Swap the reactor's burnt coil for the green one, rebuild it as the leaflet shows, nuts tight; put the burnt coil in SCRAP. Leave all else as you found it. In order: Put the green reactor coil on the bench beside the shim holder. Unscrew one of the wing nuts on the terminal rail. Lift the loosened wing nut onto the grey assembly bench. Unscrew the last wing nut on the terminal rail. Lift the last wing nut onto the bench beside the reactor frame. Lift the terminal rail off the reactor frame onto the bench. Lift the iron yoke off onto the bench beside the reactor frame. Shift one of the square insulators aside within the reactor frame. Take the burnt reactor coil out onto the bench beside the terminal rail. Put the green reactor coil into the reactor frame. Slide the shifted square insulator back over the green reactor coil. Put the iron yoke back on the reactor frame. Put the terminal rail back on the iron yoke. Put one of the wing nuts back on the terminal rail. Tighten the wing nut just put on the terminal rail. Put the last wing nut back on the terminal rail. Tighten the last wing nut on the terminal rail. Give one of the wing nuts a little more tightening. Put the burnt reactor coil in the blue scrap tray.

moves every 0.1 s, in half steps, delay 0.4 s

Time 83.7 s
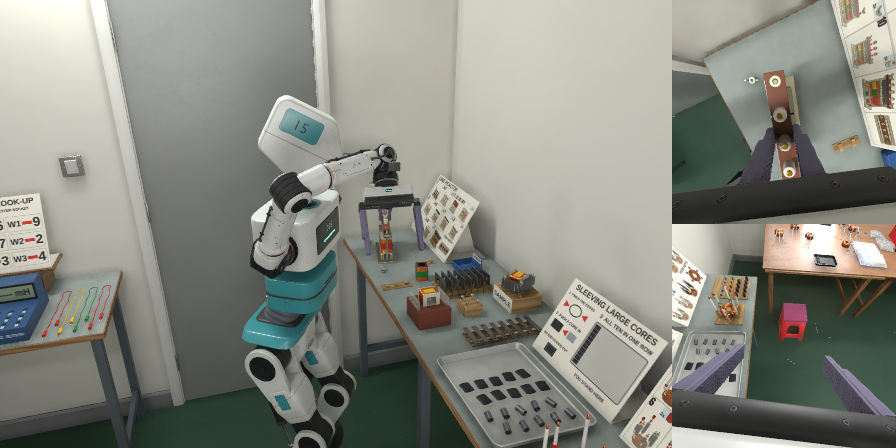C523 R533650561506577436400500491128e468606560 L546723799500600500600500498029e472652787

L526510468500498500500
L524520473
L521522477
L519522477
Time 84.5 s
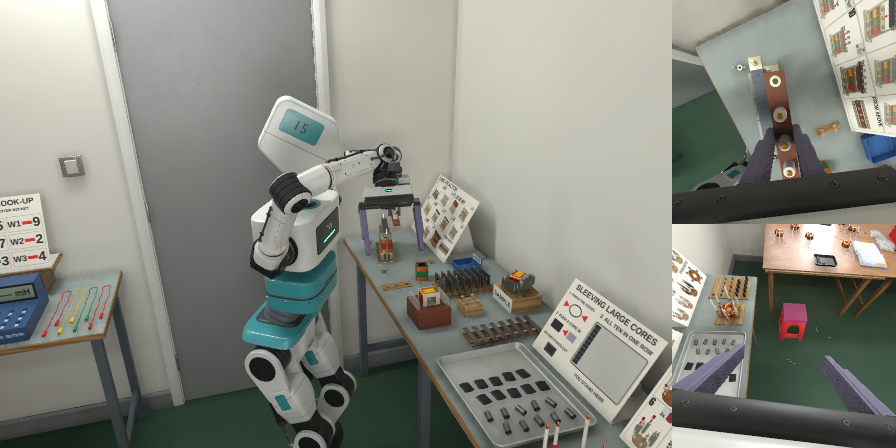C523 R533650561506577436400500491128e468606560 L556716788500600500600500499029e480652788

L515524483
L513526484
L511526485
L510526487
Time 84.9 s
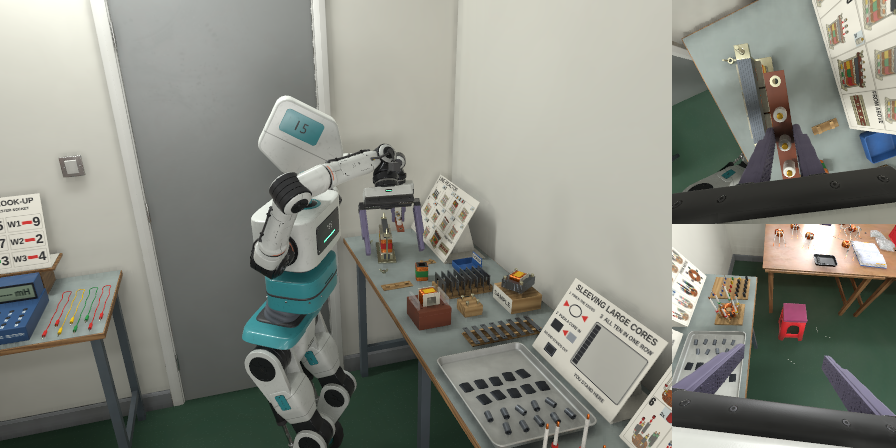C523 R533650561506577436400500491128e468606560 L559721784500600500600500499029e484653788

L511526489
L510526487
L510528487
L509528490
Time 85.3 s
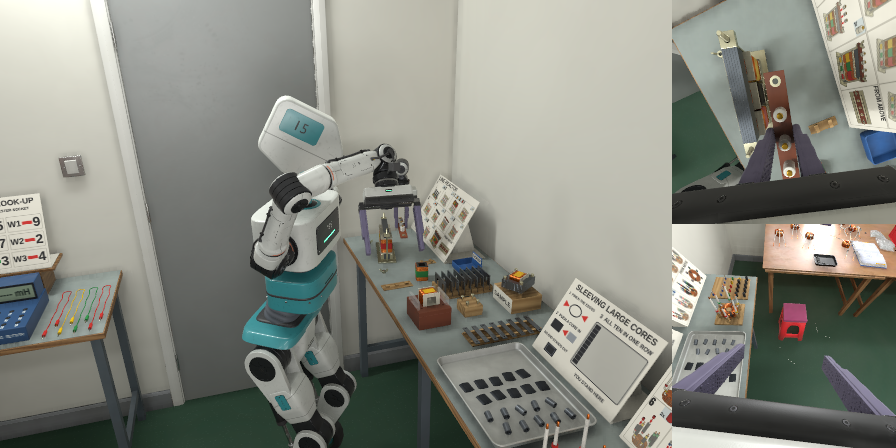C523 R533650561506577436400500491128e468606560 L562727781500600500600500499029e487655788

L509528490
L507528491
L506528493
L506528493
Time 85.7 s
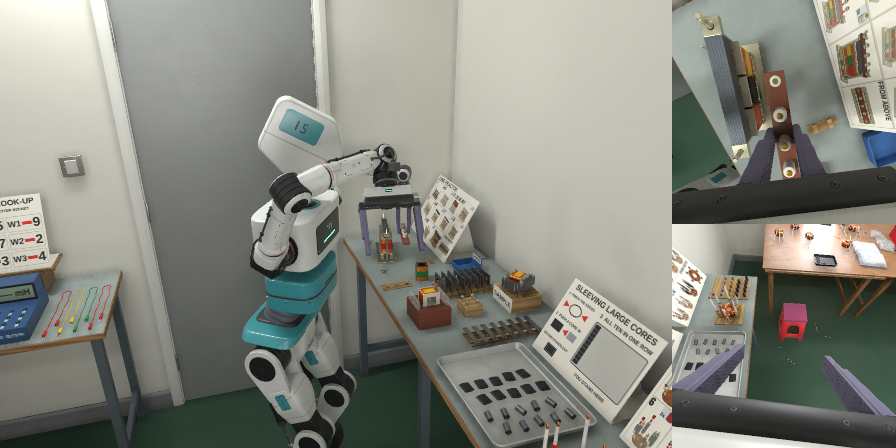C523 R533650561506577436400500491128e468606560 L564733778500600500600500499029e490656788

L506530493
L506530493
L504530494
L502530495
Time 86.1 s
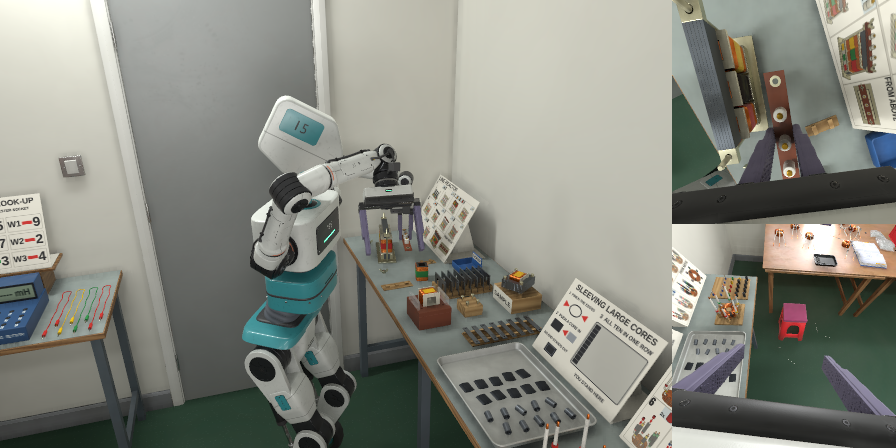C523 R533650561506577436400500491128e468606560 L566740776500600500600500499029e493657788

L503530497
L503530497
L503532497
L503532497
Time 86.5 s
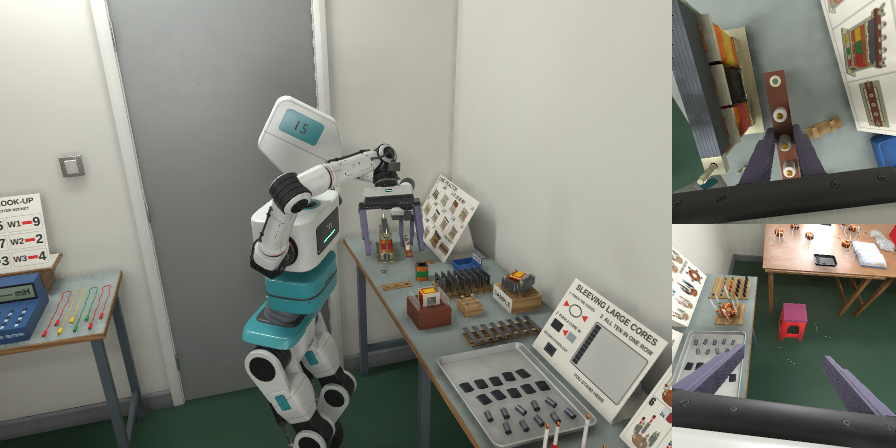C523 R533650561506577436400500491128e468606560 L567747775500600500600500499029e496658788

L501532497
L502530499
L502530499
L500528500
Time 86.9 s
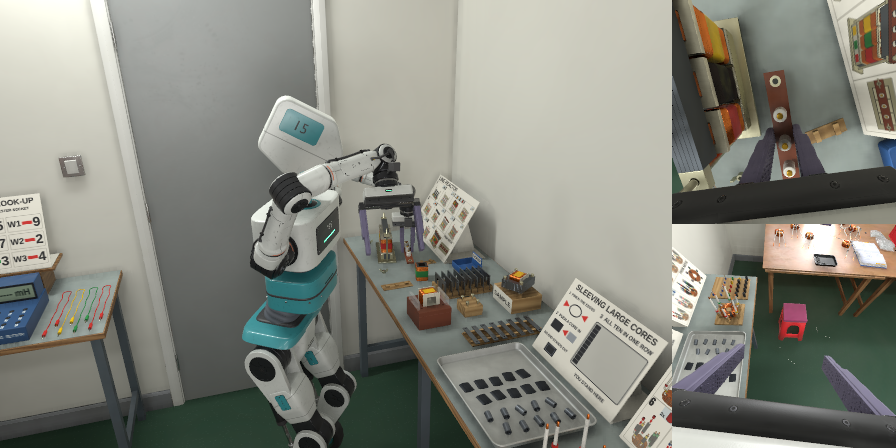C523 R533650561506577436400500491128e468606560 L568754774500600500600500499029e498659788

L500522500
L499516498
L499510498
L500504500
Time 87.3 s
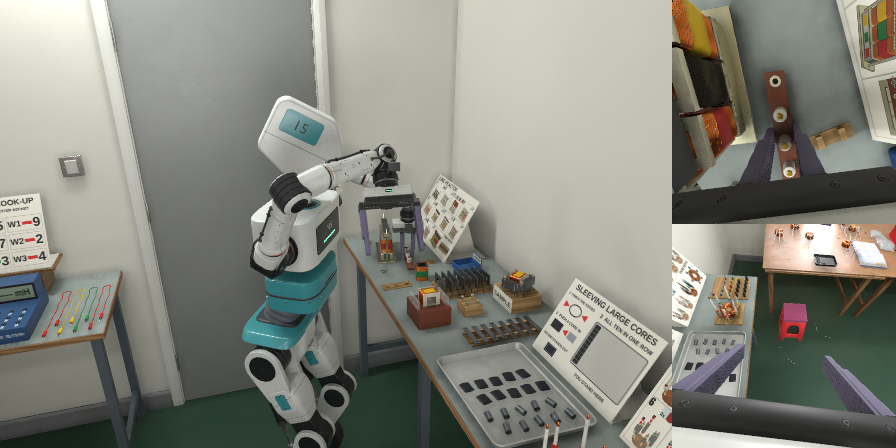C523 R533650561506577436400500491128e468606560 L568761774500600500600500499029e501661788

L500502500500500500515
L500500500500500500514
hold
hold
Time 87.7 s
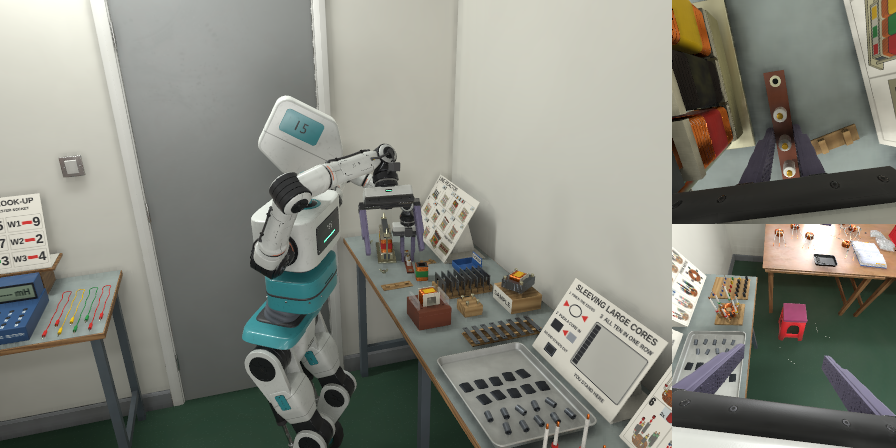C523 R533650561506577436400500491128e468606560 L568764774500600500600500499029e503662787

hold
hold
hold
hold
L500468500
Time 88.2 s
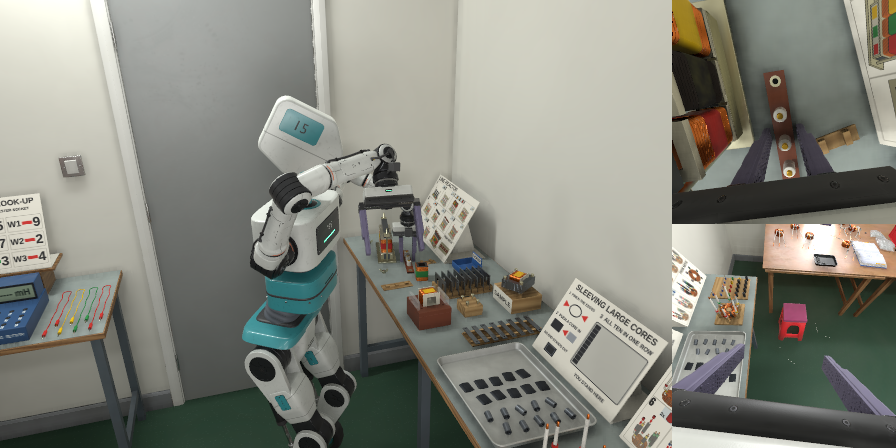C523 R533650561506577436400500491128e468606560 L568764774500600500600500499043e503662787

L498434501e472488505
L495412504e464488506
L493402509
L485400517
L475404525
L463412538
